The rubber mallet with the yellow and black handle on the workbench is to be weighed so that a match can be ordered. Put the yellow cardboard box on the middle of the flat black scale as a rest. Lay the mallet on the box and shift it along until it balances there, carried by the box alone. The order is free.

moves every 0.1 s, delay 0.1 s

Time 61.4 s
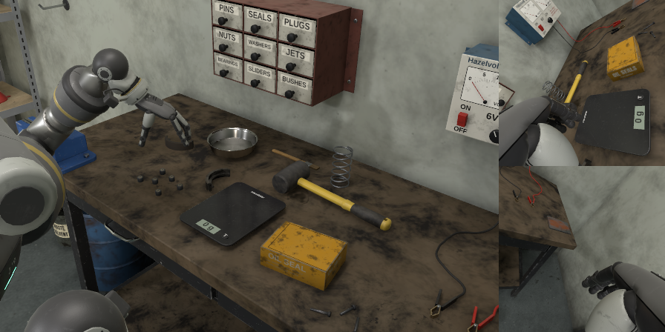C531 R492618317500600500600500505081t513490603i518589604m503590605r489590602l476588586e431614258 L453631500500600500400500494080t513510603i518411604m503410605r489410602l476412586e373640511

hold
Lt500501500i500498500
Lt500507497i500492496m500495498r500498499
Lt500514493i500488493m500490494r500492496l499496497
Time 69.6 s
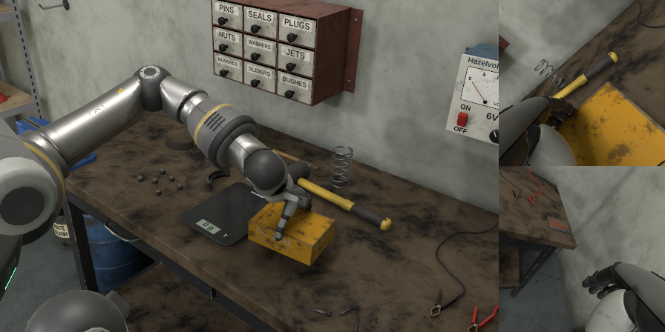C531 R492618317500600500600500505081t513490603i518589604m503590605r489590602l476588586e430614258 L523660464501600500444501417080t512520598i518402599m504402601r490402598l476411585e451596492

L469500538499505499500t499485505i499510504r500506502
L468498538499506499500
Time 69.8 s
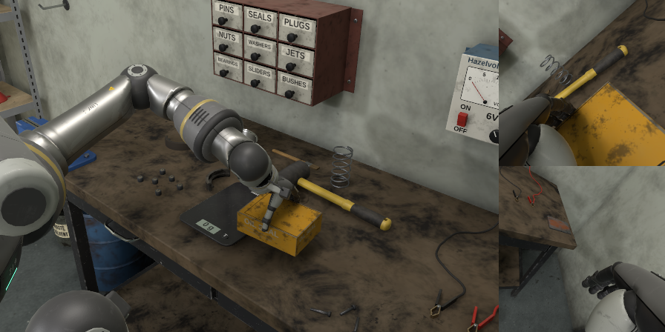C531 R492618317500600500600500505081t513490603i518589604m503590605r489590602l476588586e431614258 L516660472502600500441501419080t512520598i518402599m504402601r490402598l476411585e443598500

L468499536500506500500
L471500534500505500500
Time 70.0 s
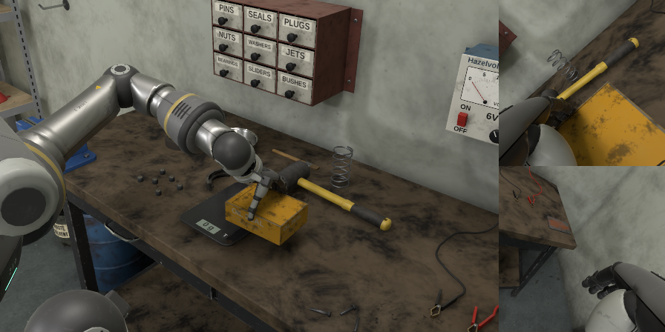C531 R492618317500600500600500505081t513490603i518589604m503590605r489590602l476588586e431614258 L509659480502600499437501422080t513520598i517402599m503403601r489402598l476411585e432600507

L475501531500504500500
L477500528500503499500
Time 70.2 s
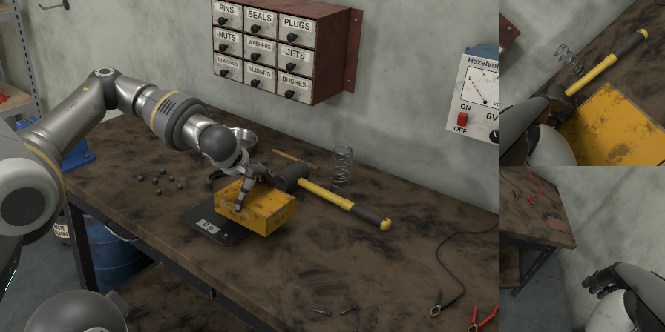C531 R492618317500600500600500505081t513490603i518589604m503590605r489590602l476588586e431614258 L503660488503600499434501425080t513520598i517402599m503403601r489403598l476411585e422604512

L480503523
L484506519
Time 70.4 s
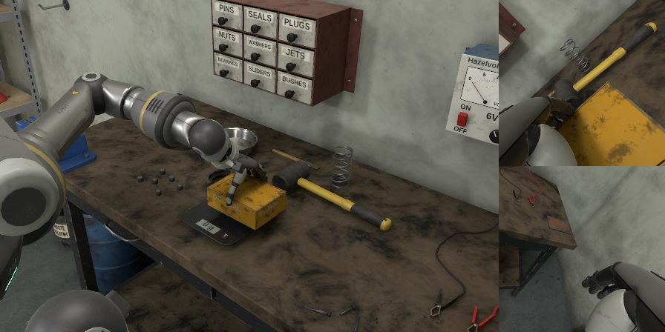C531 R492618317500600500600500505081t513490603i518589604m503590605r489590602l476588586e431614259 L498660494503600499433501426080t513520598i517402599m503403601r489403598l476411585e413608515

L488509514
L491512510
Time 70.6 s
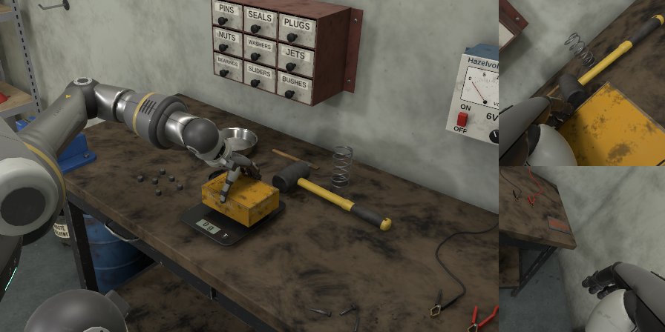C531 R492618317500600500600500505081t513490603i518589604m503590605r489590602l476588586e431614258 L495662497503600499433502426080t513520598i517402599m503403601r489403598l476411585e407611516

L495511506
L498508503
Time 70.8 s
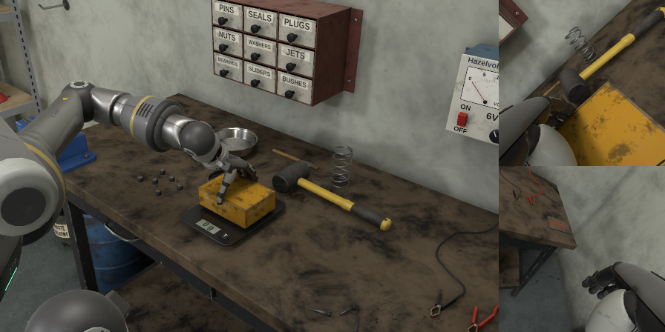C531 R492618317500600500600500505081t513490603i518589604m503590605r489590602l476588586e431614259 L494665499503600499433501426080t513520598i517402599m503403601r489403598l476411585e404614517

L500504501
hold
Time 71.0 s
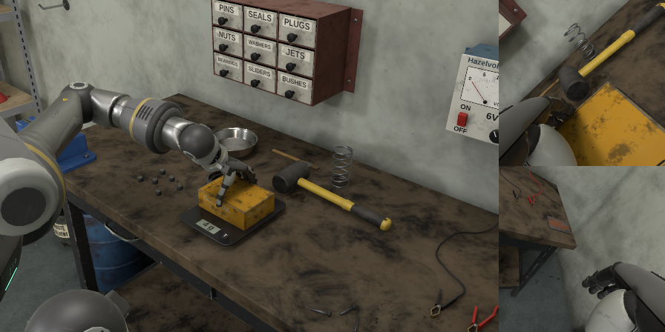C531 R492618317500600500600500505081t513490603i518589604m503590605r489590602l476588586e431614259 L493666500503600499433502426080t513520598i517402599m503403601r489403598l476411585e404614517

L500501500t497486504i500510504m500508502r501505502
hold
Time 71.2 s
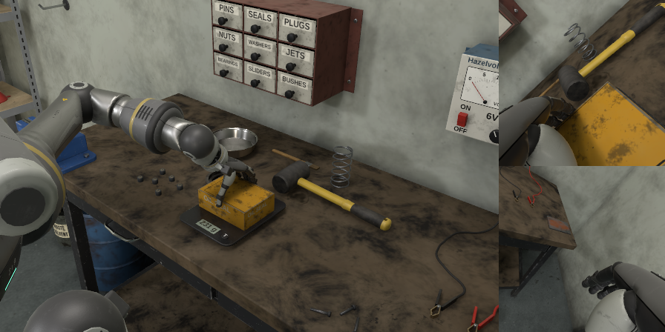C531 R492618317500600500600500505081t513490603i518589604m503590605r489590602l476588586e431614259 L493666500503600499433502426080t513520598i517402599m503403601r489403598l476411585e404614517

L500502500t498487505i500508504m500507502
L500501500t498496502i500504502m500503501r500502501
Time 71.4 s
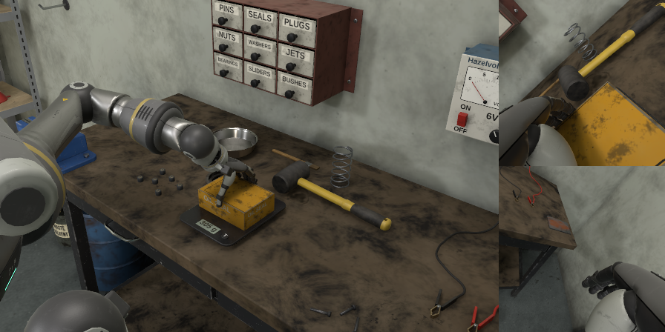C531 R492618317500600500600500505081t513490603i518589604m503590605r489590602l476588586e431614259 L493666500503600499433502426080t513519598i517401598m503402601r490402598l476411585e404614517

Lt500501500i500501500m501500500r499500500l500499500
L500500500i500500499m500500499r500500499
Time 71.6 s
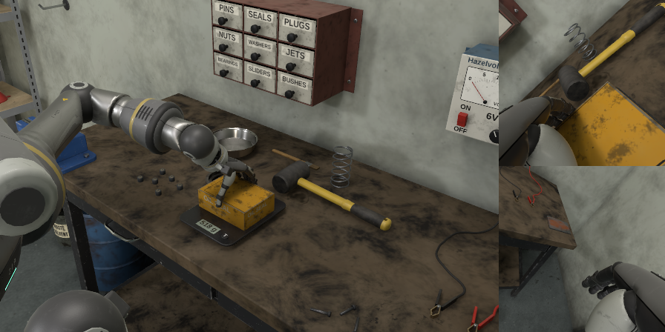C531 R492618317500600500600500505081t513490603i518589604m503590605r489590602l476588586e431614259 L493666500503600499433502426080t513521598i517400598m503402601r489402598l476411585e404614517

L500499500t499500499i500500499m500500499r500500499l500499499
Lt498500499i500499500m500499499r500499499l500498499
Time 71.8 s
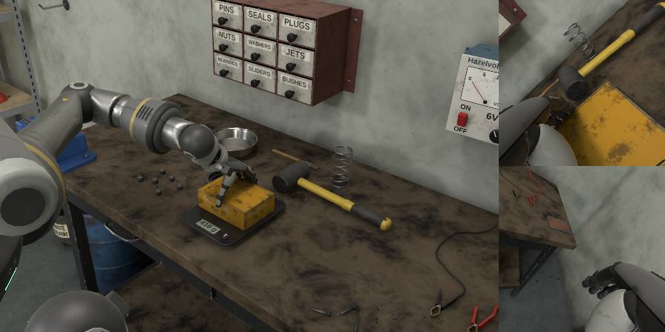C531 R492618317500600500600500505081t513490603i518589604m503590605r489590602l476588586e431614259 L493666500503600499433501426080t513522598i518400597m503401600r489401597l476411585e404614517

L500498500t500502498i500498499m500498498r500498499l500497498
L500491500t497506495i500495496m500494495r500494496l500494495
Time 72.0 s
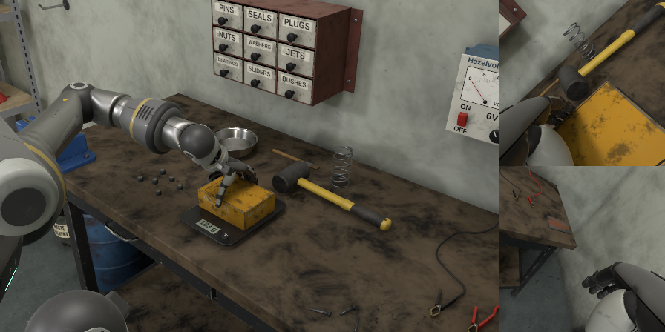C531 R492618317500600500600500505081t513490603i518589604m503590605r489590602l476588586e431614258 L493666500503600499433501426080t513522597i518398597m503400599r489400596l476409584e404614517

L501484501t499508492i500492493m500491492r500490492l500492493
L509479505501500501500t500507493m500491493l498487487
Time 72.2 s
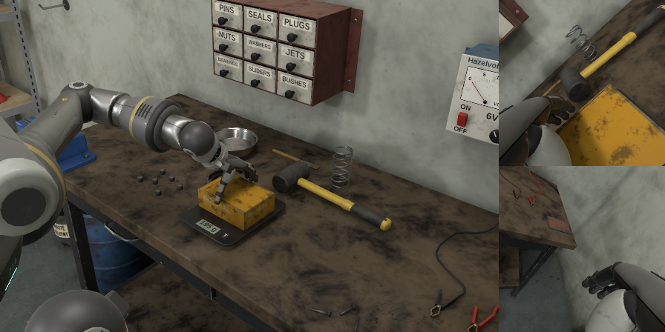C531 R492618317500600500600500505081t513490603i518589604m503590605r489590602l476588586e431614259 L494663500503600499433501426080t511526594i518396594m503396596r489396594l477407582e404614517

L519476510502500503500m500495496
L532482516504500506500t501501499
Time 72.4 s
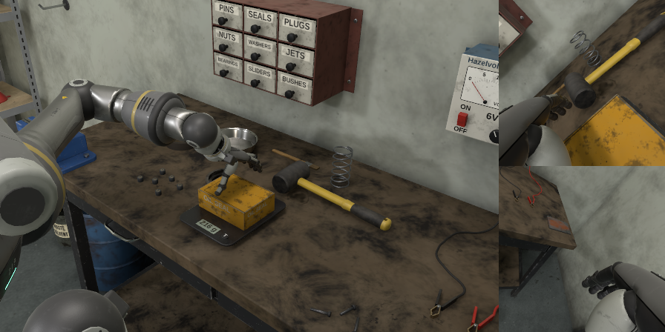C531 R492618317500600500600500505081t513490603i518589604m503590605r489590602l476588586e431614258 L496658501502600500433501426080t512531589i518391590m503390591r489390589l475398574e405613517

L542490523507500508500l499498497e545477488
L547495526508500509500e551479483
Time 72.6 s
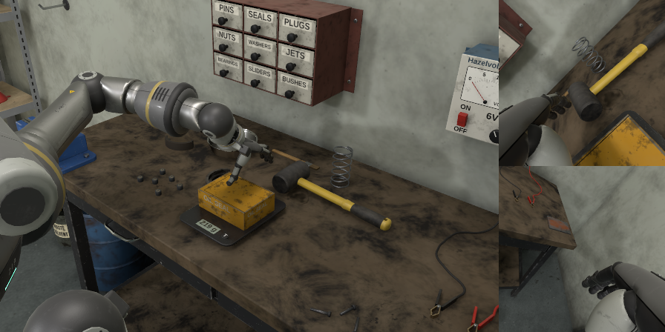C531 R492618317500600500600500505081t513490603i518589604m503590605r489590602l476588586e431614258 L504655505497600504433501426080t512531589i518390590m503389591r489389588l474395570e412607515

L547497526508499510500e553482478
L547496526508499509500e555486473
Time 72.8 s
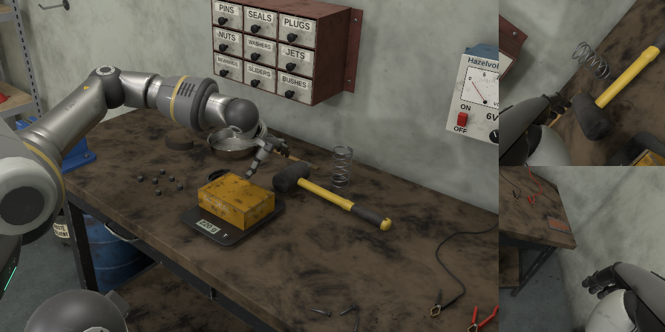C531 R492618317500600500600500505081t513490603i518589604m503590605r489590602l476588586e430614259 L514654511490599509433500426080t512531589i518390590m503389591r489389588l475396571e423603511

L546496525508499508500e553493470
L538497521506500506500
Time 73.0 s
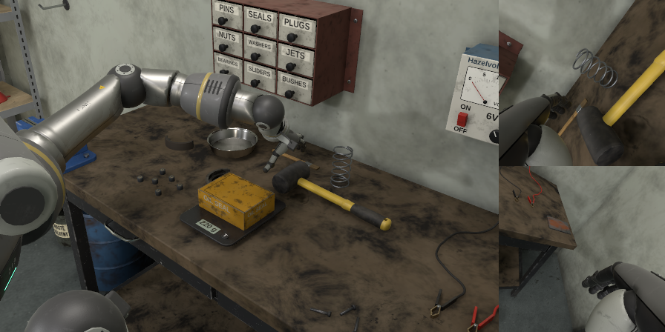C531 R492618317500600500600500505081t513490603i518589604m503590605r489590602l476588586e430614258 L524653517482597515434500425080t513531589i518390590m503389591r489389588l475396572e435600505

L529498516503500504500
L517498510502500501500
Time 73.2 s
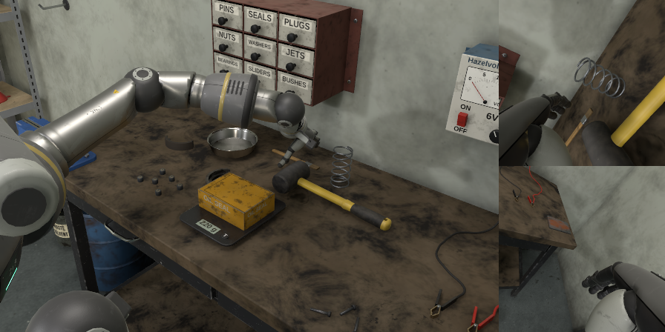C531 R492618317500600500600500505081t513490603i518589604m503590605r489590602l476588586e431614259 L532653521478596518434499425080t513531589i518390590m503389591r489389588l475396572e445599499

L506499504
hold
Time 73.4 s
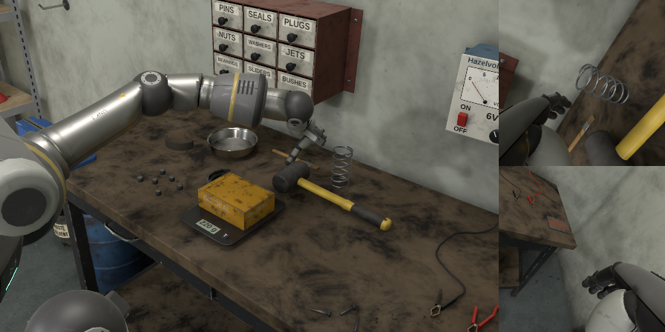C531 R492618317500600500600500505081t513490603i518589604m503590605r489590602l476588586e431614259 L535652522478596519434500425080t513531589i518390590m503389591r489389588l475396572e450600495

hold
hold
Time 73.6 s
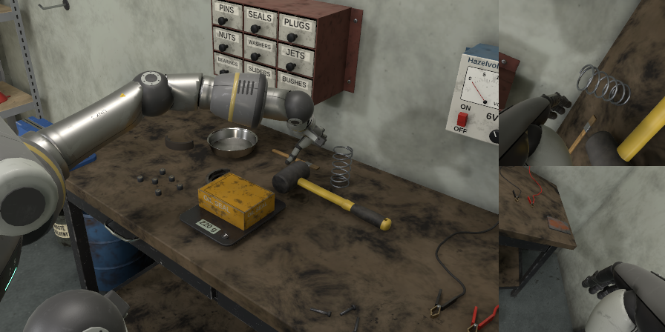C531 R492618317500600500600500505081t513490603i518589604m503590605r489590602l476588586e431614258 L535652523478596520434500425080t513531589i518390590m503389591r489389588l475396572e450600495

hold
hold
Lt500497504i501504504m501502502r500504502l499499498
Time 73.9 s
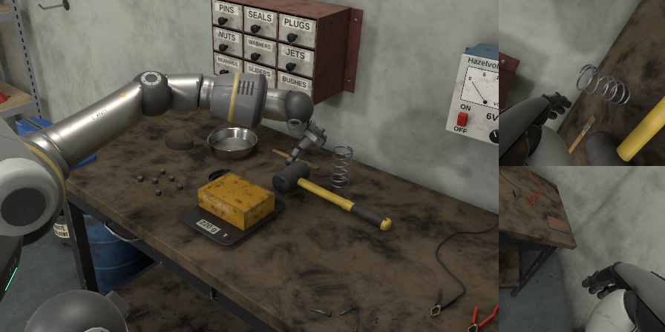C531 R492618317500600500600500505081t513490603i518589604m503590605r489590602l476588586e431614258 L535652523478596520434500425080t513531589i518390590m503389591r489389588l475396572e450600495

Lt501491509i502510509m501508507r500529510l500511509
Lt501484512i502516512m502515511r501565496l504544516
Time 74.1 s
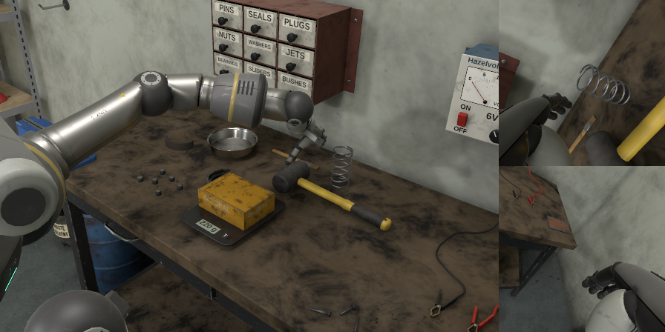C531 R492618317500600500600500505081t513490603i518589604m503590605r489590602l476588586e431614259 L535652523478596520434500425080t513530591i518392592m504391592r489393590l475397573e450600495

Lt500483510i501517510m501518511r502567471l507565495
Lt500488506r502542462l506555468
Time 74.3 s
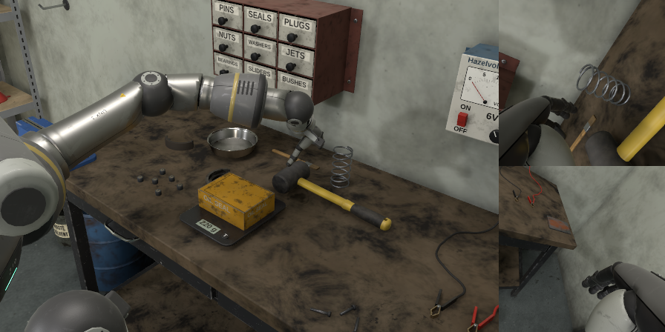C531 R492618317500600500600500505081t513490603i518589604m503590605r489590602l476588586e431614258 L535652523478596520434500425080t513520599i520402600m505400600r490441593l477427590e450600495

Lm500507504r502513473l503525464
Lt500498501r501502489l501505482
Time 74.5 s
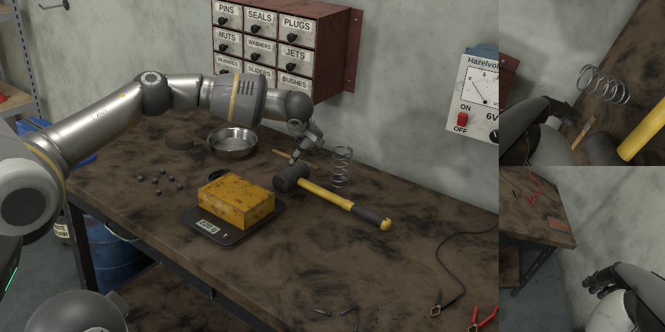C531 R492618317500600500600500505081t513490603i518589604m503590605r489590602l476588586e431614258 L535652523478596520434500425080t513512603i520410604m505409604r491465563l481467563e450600495

Ll501500496
L500503501t500497501i500508502m500503500r500500498l500499497
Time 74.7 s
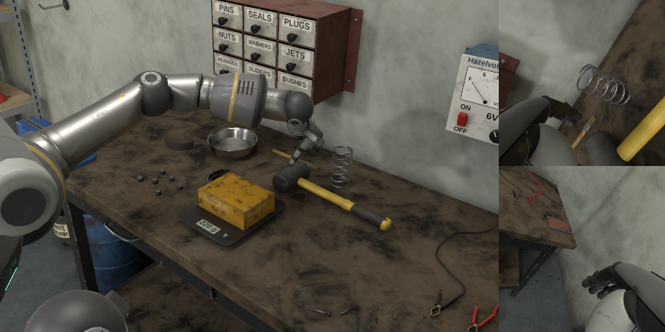C531 R492618317500600500600500505081t513490603i518589604m503590605r489590602l476588586e431614258 L535652523478596520434500425080t513511603i520411604m505410605r492466557l482468553e450600495

L502512503t500494502i500511502m500507500l500499497
L504522505t500491501i500512501m500509500r500500499
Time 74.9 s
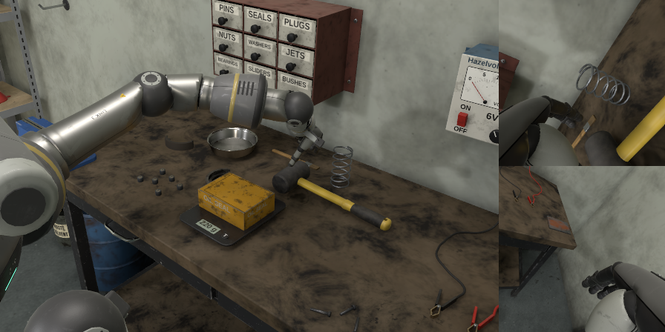C531 R492618317500600500600500505081t513490603i518589604m503590605r489590602l476588586e431614259 L535653523478596520434500425080t513509604i520415605m505412605r492466556l482467552e450600495

L504529504t500489501i500511500m500510500
L503530503t500489500i500510500m501511500
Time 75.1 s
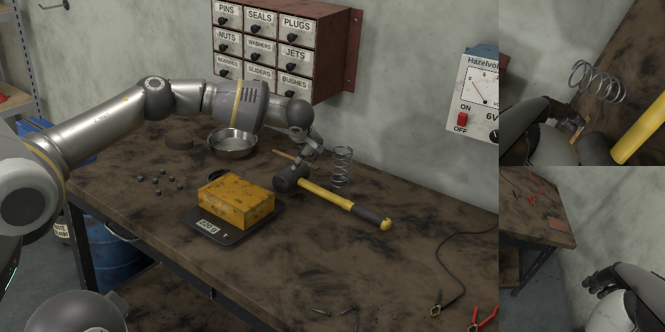C531 R492618317500600500600500505081t513490603i518589604m503590605r489590602l476588586e431614259 L536659524478596520434500425069t513503605i520423606m505418605r492466556l482467550e451602494

L502527502t499490500i500510500m501511500
L501523502t499491500i500504500m500511500
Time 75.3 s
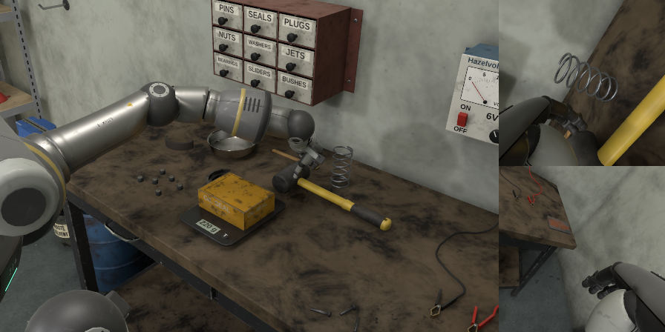C531 R492618317500600500600500505081t513490603i518589604m503590605r489590602l476588586e431614259 L536665525478595520434500425056t513496605i520430606m505426605r492466556l482467550e452605494

L500520501t500492500i500503500m500505500
L500517500t500498500m500504500
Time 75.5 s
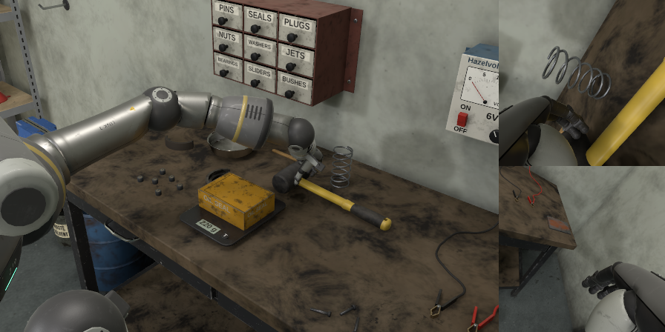C531 R492618317500600500600500505081t513490603i518589604m503590605r489590602l476588586e431614259 L537670525478596520434500425045t512491605i520433606m505432605r492466556l482467550e453608493

L500512500t500498500
L500509500t500498499i500503499m500503499
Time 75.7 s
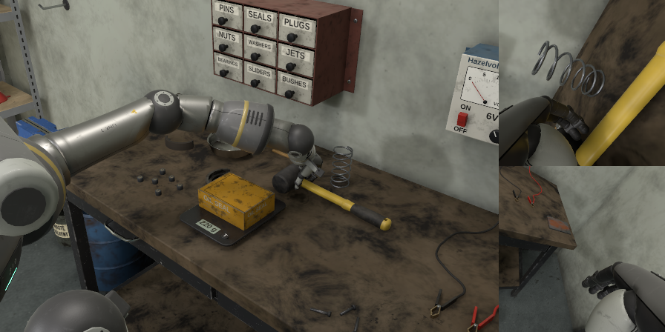C531 R492618317500600500600500505081t513490603i518589604m503590605r489590602l476588586e431614259 L537674525478596520434500425042t513489605i519434606m506434605r492466556l482467550e454609493

Lt501490498i500506499m500506499r500500498l500500498
Lt500499500i500499500m500499500r499500500l501500500
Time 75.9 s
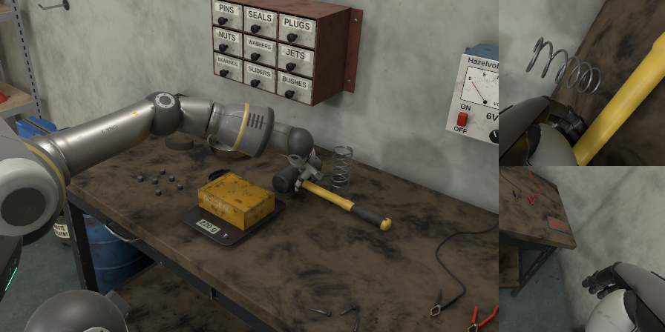C531 R492618317500600500600500505081t513490603i518589604m503590605r489590602l476588586e431614259 L537675525478596520434500425038t513487605i519436605m506436605r492466556l482467550e454610493

Lr500500501
Li500497500r500500501l500500501
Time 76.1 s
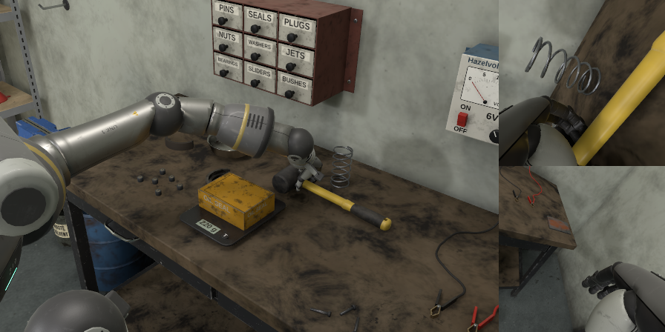C531 R492618317500600500600500505081t513490603i518589604m503590605r489590602l476588586e431614259 L537675525478596520434500425035t513484604i520436605m506436605r491466555l482467550e454611493

Lt500497500i500504500m500504500
Lt500494500
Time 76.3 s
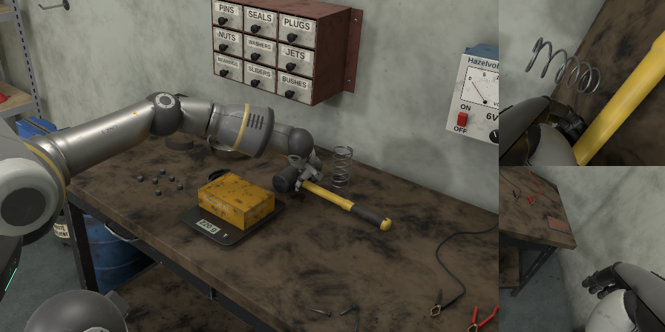C531 R492618317500600500600500505081t513490603i518589604m503590605r489590602l476588586e431614258 L537675525478596520434500425039t513486605i520435605m506434605r492466556l482467550e454611493

Lt500494500i500505500m500505500
Lt500495500i500505500m500505500
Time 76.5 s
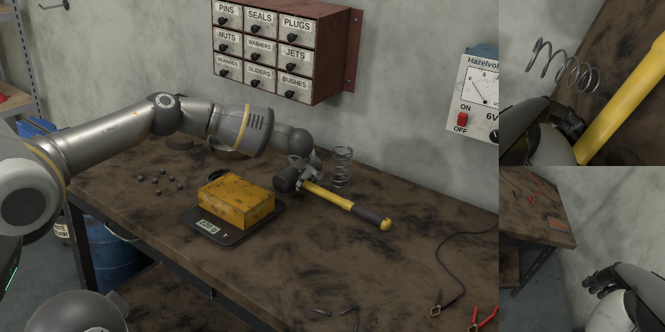C531 R492618317500600500600500505081t513490603i518589604m503590605r489590602l476588586e431614259 L537675525478596520434500425031t513482605i520439605m506438605r492466556l482467550e454611493

Lt500495500i500505500m500505500
Lt500495500i500505500m500505500
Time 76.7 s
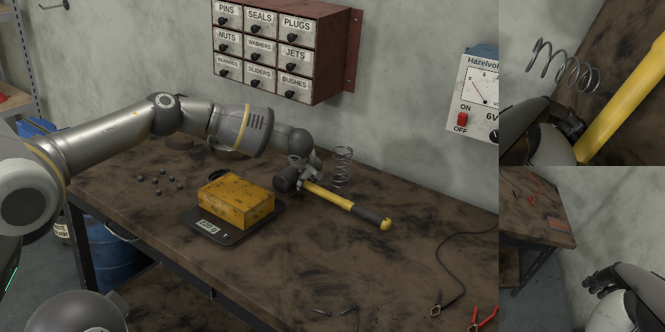C531 R492618317500600500600500505081t513490603i518589604m503590605r489590602l476588586e431614259 L537675525478596520434500425025t513479605i520442605m506441605r492466556l482467550e454611493

Lt500495500i500505500m500505500
Lt500495500i500505500m500505500
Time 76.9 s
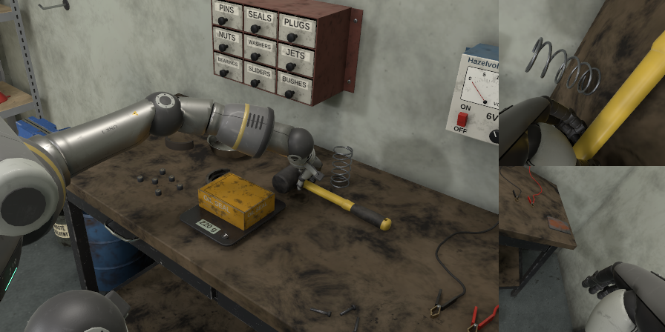C531 R492618317500600500600500505081t513490603i518589604m503590605r489590602l476588586e431614259 L537675525478596520434500425019t513477605i520445605m506444605r492466556l482467550e454611493

Lt500500499i500505500m499500500
Lt500496499i500501500m500502499
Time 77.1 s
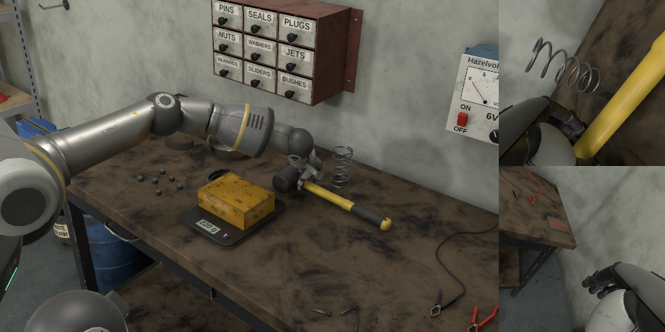C531 R492618317500600500600500505081t513490603i518589604m503590605r489590602l476588586e431614259 L537675525478596520434500425017t513476605i520447606m505445606r492466556l482467550e454611493

Lt501486496i499505498m500507497r500500498l500500499
Lt502477492i499509496m500511495l501500498
L500498500t503474489i498511495m499513494r500500497
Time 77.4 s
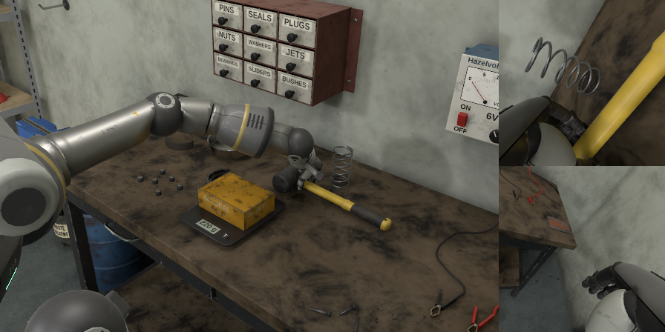C531 R492618317500600500600500505081t513490603i518589604m503590605r489590602l476588586e431614259 L537675525478596520434500425016t513475605i520448605m506446605r492466555l482467550e454611493

L500492500m499512495l501500498
L500485500t502477490r500500498l501500498
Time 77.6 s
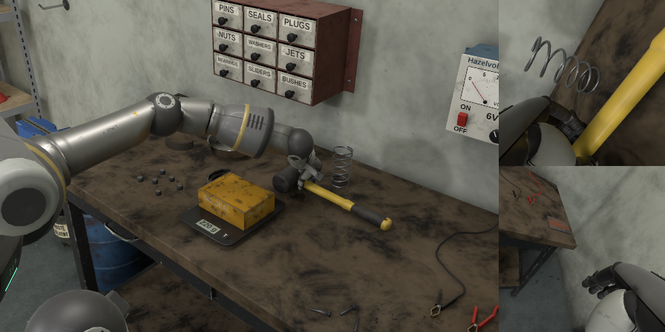C531 R492618317500600500600500505081t513490603i518589604m503590605r489590602l476588586e431614259 L537676525478596520434500425012t513473604i520449604m506446605r492466554l482467549e454611493

L500478500t502478491i499511496r500500498l500500498
L500473499i499512496m499513494r500500498l500500498
